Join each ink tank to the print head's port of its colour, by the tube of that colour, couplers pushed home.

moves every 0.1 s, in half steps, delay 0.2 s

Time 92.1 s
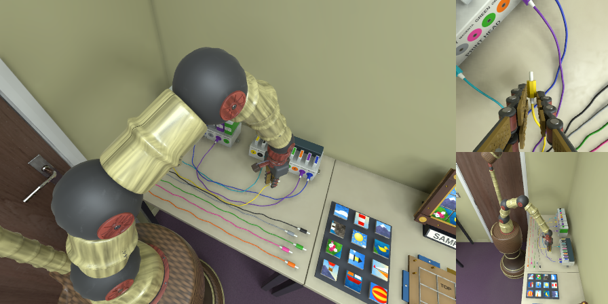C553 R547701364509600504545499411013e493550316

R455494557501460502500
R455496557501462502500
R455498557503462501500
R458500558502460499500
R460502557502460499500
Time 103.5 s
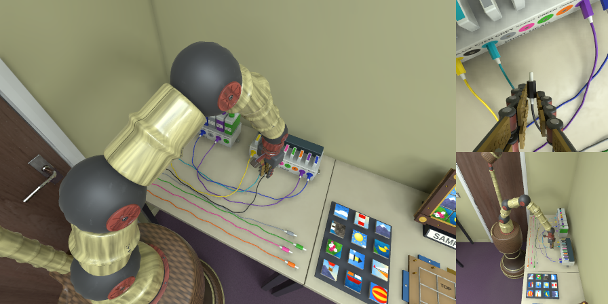C553 R542701376506600507575500434013e491551321

R473510557500464500500
R480520553502468499500
R488524542503476501500
R496522527
R502514512
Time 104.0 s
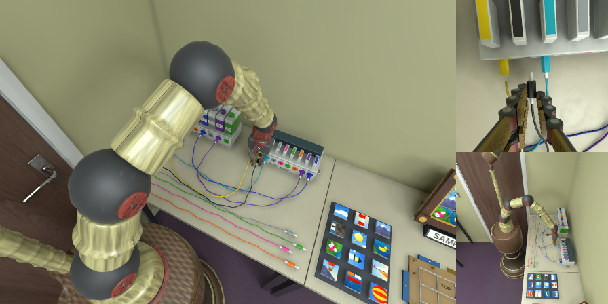C553 R536705389504600508590500457013e490557329

R502504504
hold
hold
hold
R500498500
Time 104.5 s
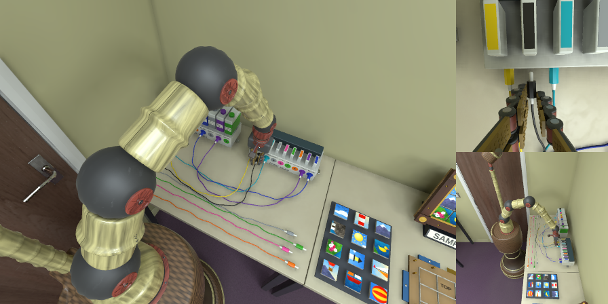C553 R537707391504600509590501457013e491559331

R502496504
R504496507
R506496511
R506498512
R507496514
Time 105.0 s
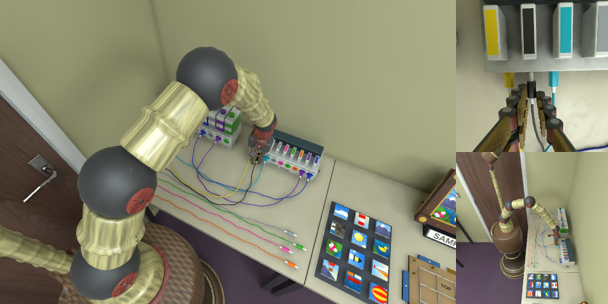C553 R538707393504600509590501457013e492559332

R507494519503500496500
R512492528506500495500
R515488533507500496500
R520486539509500495500
R520486539511500494500
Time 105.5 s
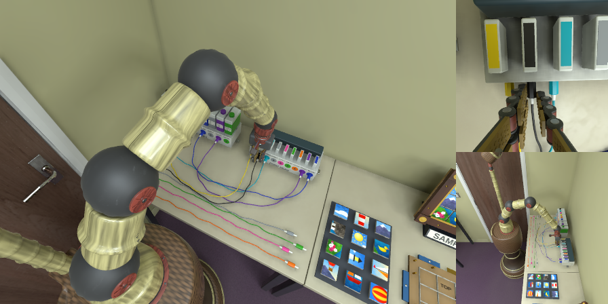C553 R539707396504600509590500457013e492562334

hold
R513488525509500495500
R506492511505500497500
R501494502504500498500
R497496495502500499500
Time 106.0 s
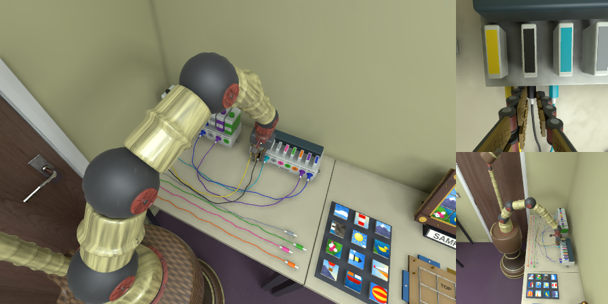C553 R539707396503600508590500457013e493562334

R496496493
hold
hold
hold
hold
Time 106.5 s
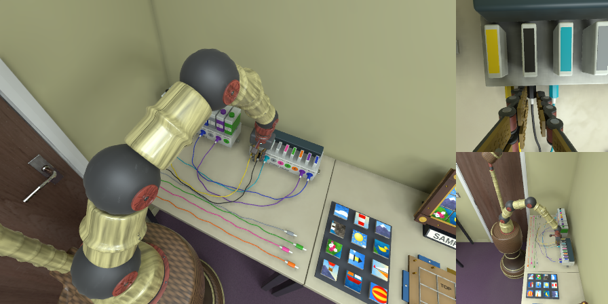C553 R539707396504600509590500457013e492561333

R497496495500500500511
hold
hold
hold
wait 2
R496492497
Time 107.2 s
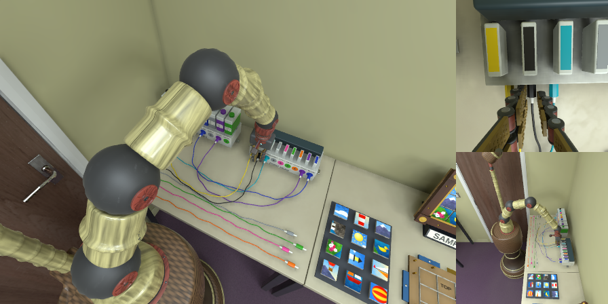C553 R539707395504600509590500457021e492561333

R487474493
R475454486500496500500
R449448484500486500500
R426456489500476500500
R411472499500470500500
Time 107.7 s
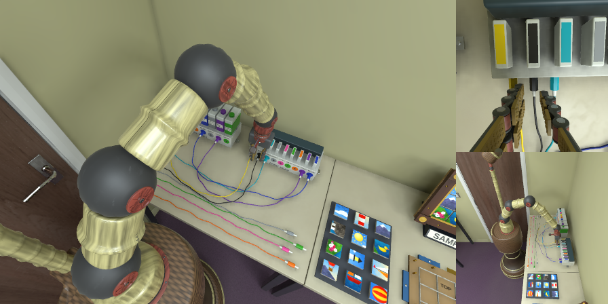C553 R535701394504600509591500460024e487554329

R404484507500468500500
R401494509498468501500
R401498509498468501500
R400500507501468502500
R401496509501470502500
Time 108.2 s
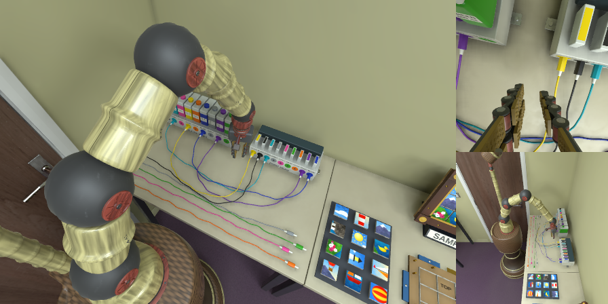C553 R508697394502600509599499489024e474547328

R401496509501470502500
R401498509501468502500
R401500509499468503500
R404498510499468503500
R404496510501468502500
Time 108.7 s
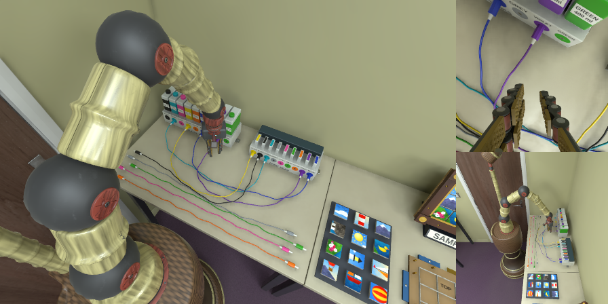C553 R484697397499600510599499515024e461545329

R403496508501468502500
R401496509501470502500
R401498509501470502500
R401498509501468502500
R403498508501468502500
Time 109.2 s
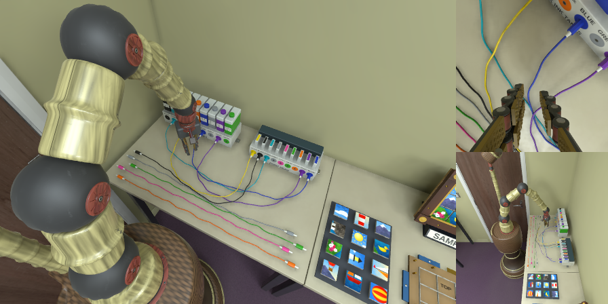C553 R457697400497600509590499543024e449544331

R404498510499468503500
R404498510499468503500
R402498510501470502500
R401500509501470502500
R403504508501468502500
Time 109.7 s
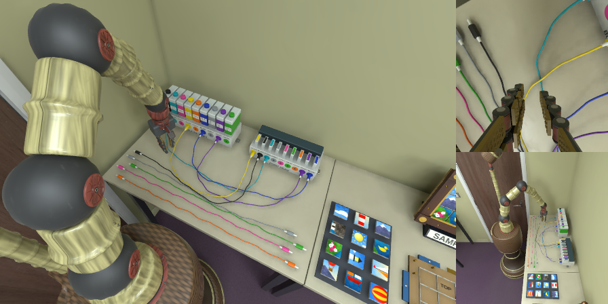C553 R428697403494600507572499570024e436545333

R405508509501468502500
R412516508499470503500
R421520507499474503500
R439520505501480502500
R461514502501486502500
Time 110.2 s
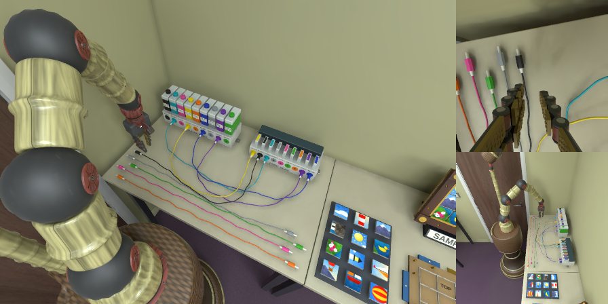C553 R405701405493600504552500586024e424550337

R482506500
R496498500501498502500
hold
hold
hold
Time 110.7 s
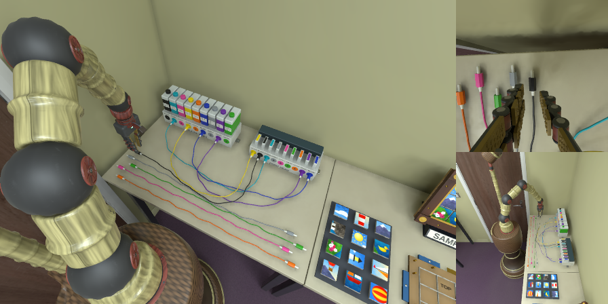C553 R398704406492600504544500590024e421553339

hold
R503496496
hold
R503496496
hold
hold
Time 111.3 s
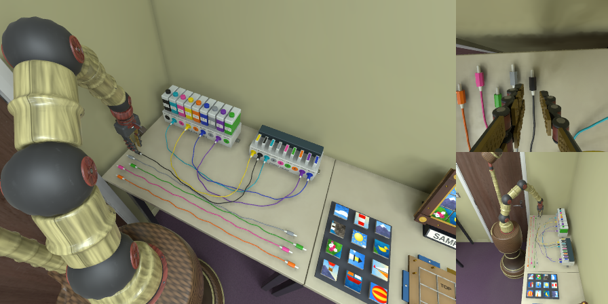C553 R398704406492600504544500590024e421553339

R502516499
R502536499501500502500
R503544496
R502536499
R501526497
R501518497
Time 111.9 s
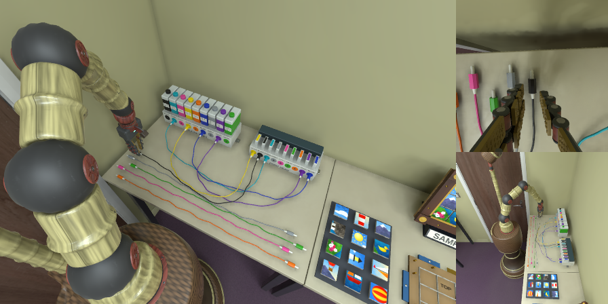C553 R398712406491600504544501590024e421558343

hold
R501500497
hold
hold
R501496497500500500476
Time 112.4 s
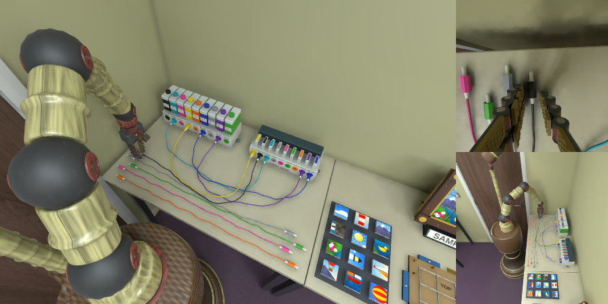C553 R398715406491600504544500590024e420560344

hold
hold
hold
hold
hold
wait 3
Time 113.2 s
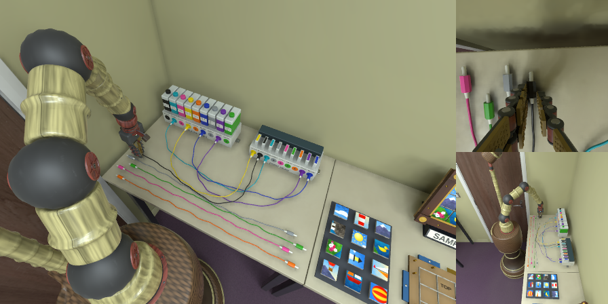C553 R398715406491600504544500590014e420560344

hold
hold
hold
R503486501502506499500
R505468506502514499500
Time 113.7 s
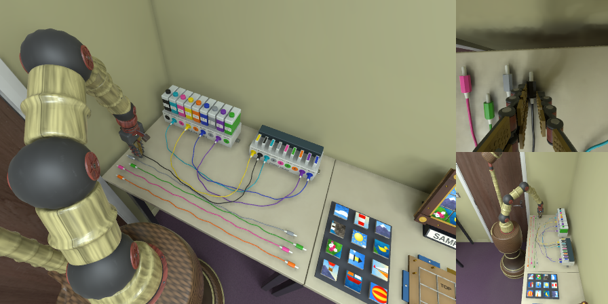C553 R398715406491600504544500590013e420560344

R508454512500524500500
R508452516500534500500
R510458520500538500500
R513466525500540500500
R516470530500540500500
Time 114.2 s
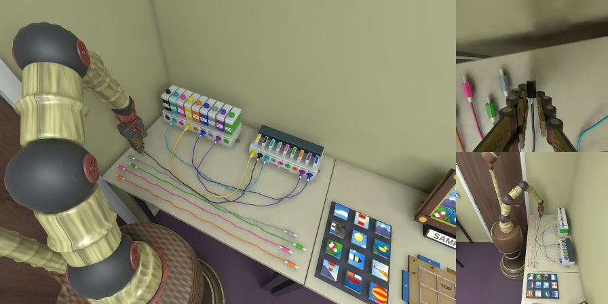C553 R400706410493600507564500577013e422555341

R518476534500540500500
R518482535500540500500
R519488537500538500500
R519490537502538499500
R519494537502540499500
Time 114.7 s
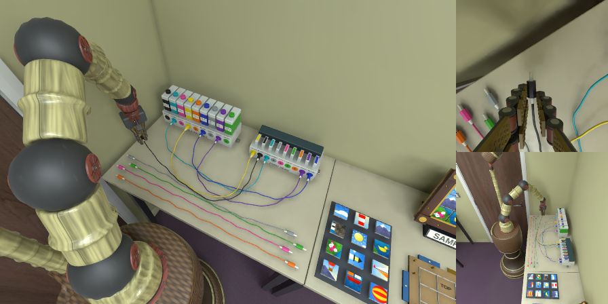C553 R404701418495600508586500551013e424555343

R518494538502540499500
R518494538500538500500
R519496537500538500500
R520494539502540499500
R519494537502540499500
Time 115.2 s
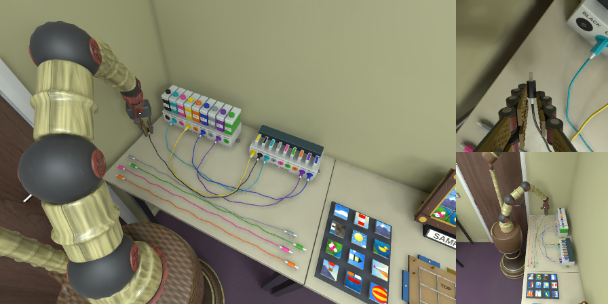C553 R409701429498600509599500517013e425559348

R519496537502540499500
R518500536500540500500
R518504538500538500500
R518510535502538499500
R518516534502540499500
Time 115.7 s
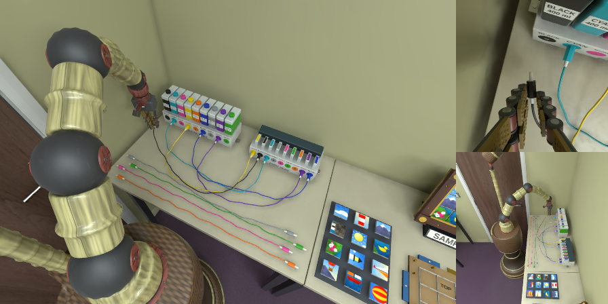C553 R413701440502600509598500480013e426565355

R515518528503530501500
R514518522503514501500
R508514512502504499500
R504504503
R501498497
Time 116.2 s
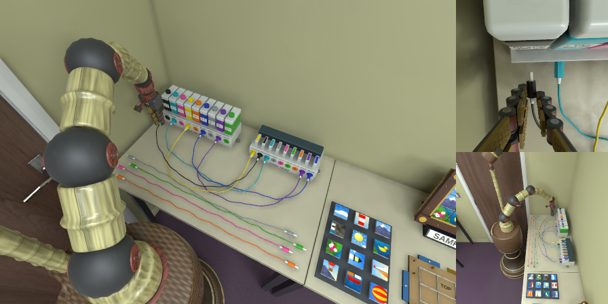C553 R417707449504600508590500456013e427572360

Re498506519
hold
hold
hold
R501494502498500501500
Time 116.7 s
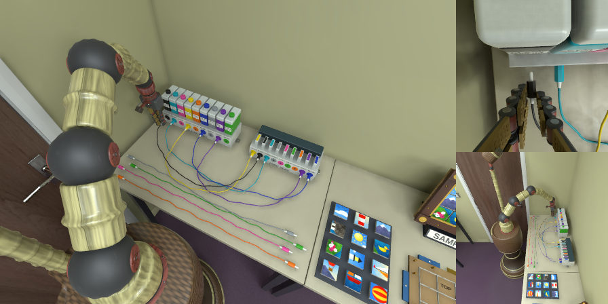C553 R417707449505600509590500456013e427572361

R503494505
R505496509
R507496510
R508494512
R509494513
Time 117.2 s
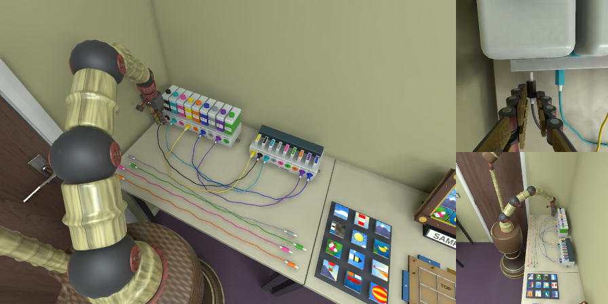C553 R418707451504600508590500456013e427574362

R512492519504500500500
R515490528508500498500
R517488534510500497500
R520486539512500496500
R522484543
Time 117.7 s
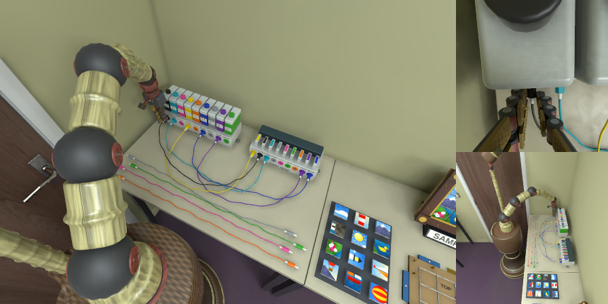C553 R419707453504600507590499456013e428576364

hold
R510486524510502497500
R503490510506502499500
R500492500504502500500
R499494494503502501500
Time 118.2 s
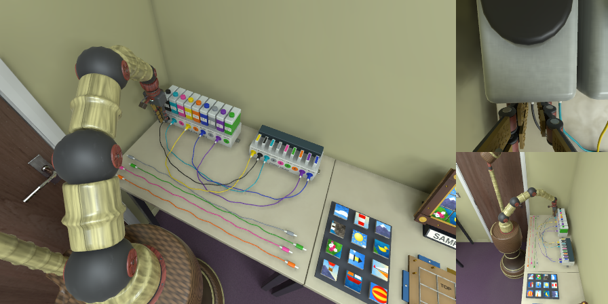C553 R420707454504600507590499457013e429577365

R499494494
hold
hold
hold
R499494494500500500511
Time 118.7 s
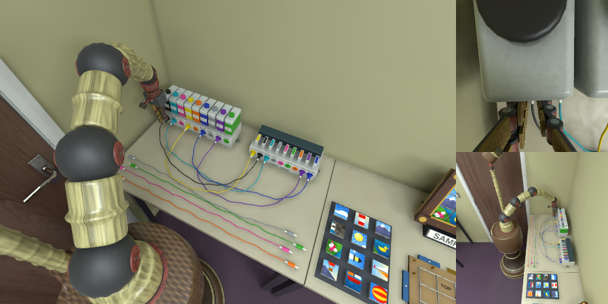C553 R420707454504600508590500456013e429576364

hold
R499494494
hold
hold
hold
hold
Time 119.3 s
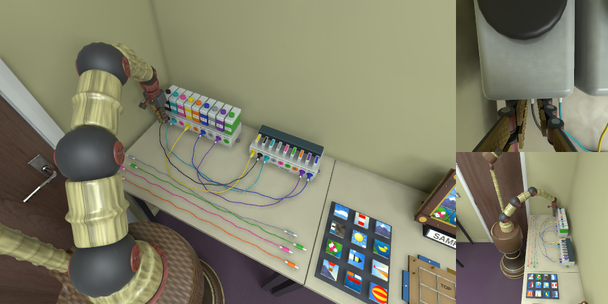C553 R419707454504600508590500456023e428575363

hold
R503494496
R502472483500502500500
R506450468500504500500
R523444450500510500500
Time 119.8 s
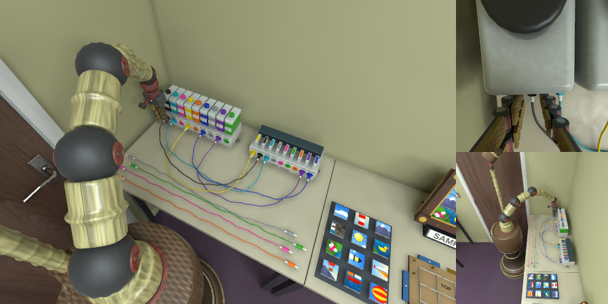C553 R420705453504600507590500456024e428573362

R544454432500518500500
R563472427500522500500
R573486424500522500500
R578496424498524501500
R577498426497524499500
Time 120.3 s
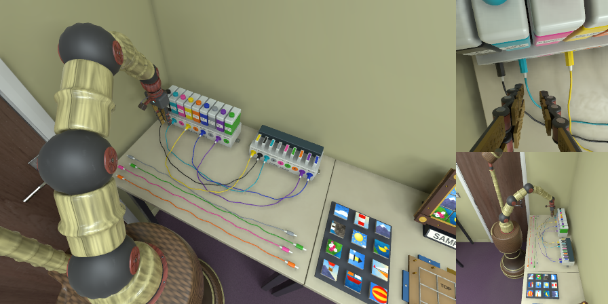C553 R432696436505600508582501443024e435558351

R577498426499522498500
R578498424499522498500
R579496423499524498500
R578498425499524498500
R578498425499522498500
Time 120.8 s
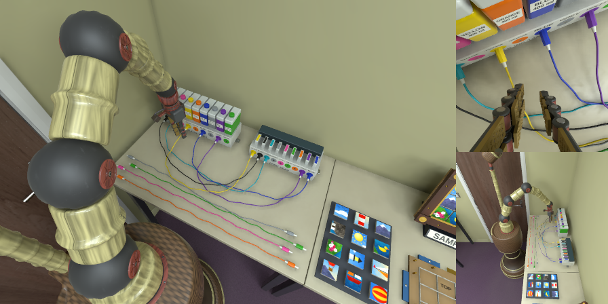C553 R453696417506600506568500426024e445550341

R578498425498522501500
R578498424500524500500
R578498424499524498500
R578496425499522498500
R578498425499522498500
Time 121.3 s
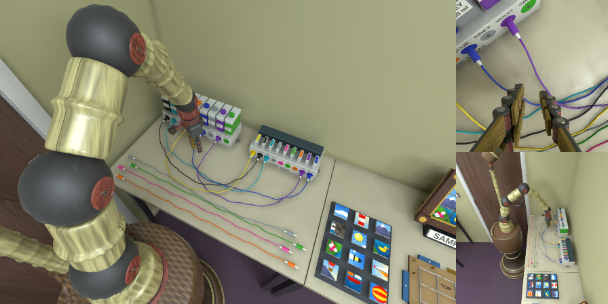C553 R474697397507600505550501414024e455544331

R578500425499524498500
R578498425499524498500
R578496425497522499500
R578496425499522498500
R578498424499522498500
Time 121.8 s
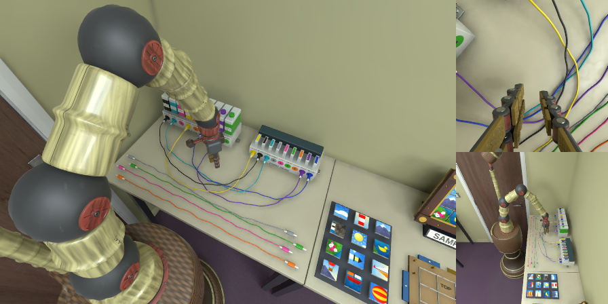C553 R497697376508600503529501404024e465541321

R578498425499524498500
R578498425499524498500
R578498425499522498500
R578498425499522498500
R581498426497522499500
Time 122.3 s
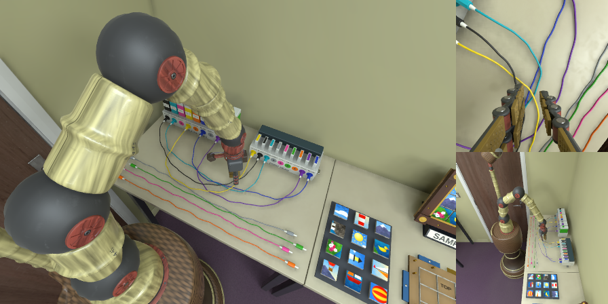C553 R518697356508600502508501400024e475540312

R581498426497522499500
R579496427498524496500
R577496426498524496500
R577498426499522498500
R578504425499522498500
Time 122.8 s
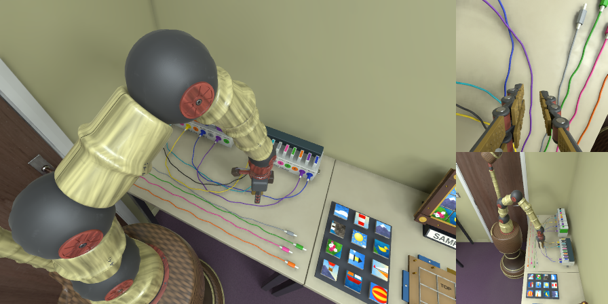C553 R539697337509600499486500401024e485541303

R579508427499524498500
R572514431499522498500
R565520439499520498500
R551522451496516497500
R537518467496512497500
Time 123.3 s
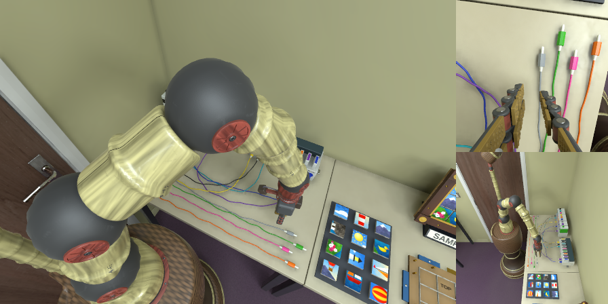C553 R557701320508600498468501405024e498545296

R519508484
hold
hold
hold
hold
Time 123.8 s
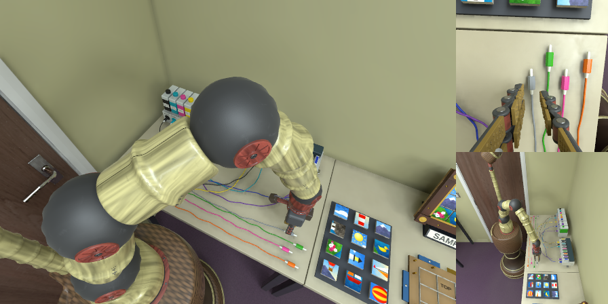C553 R562704316509600496463500407024e502548294

hold
R497498499
R496498500
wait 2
R497496499
hold
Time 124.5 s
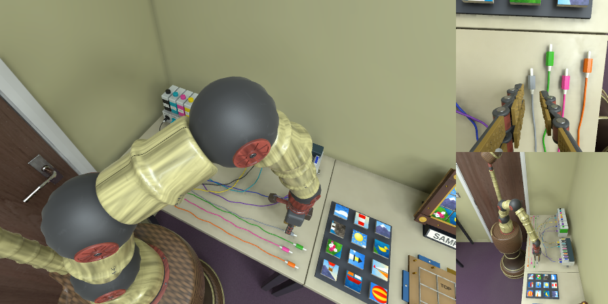C553 R562704316509600496463500407024e502548295

R497506499502502499500
R500524500
R502538499
R502538499500502500500
R499530498
R496522497
